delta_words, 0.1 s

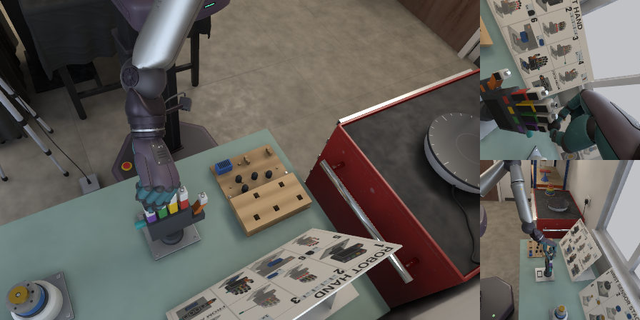R -112 615 282, -39 85 -36, 68 0 -73, 4, tips 16 33 124, 17 59 126, 7 45 63, -10 43 56, -22 42 50. Base. Camera 839, 9 84 54, 99 -11 0

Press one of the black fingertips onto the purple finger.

R down 2 tipaway 0 close 4t502516494i502484495m500499501r500500500l500500500
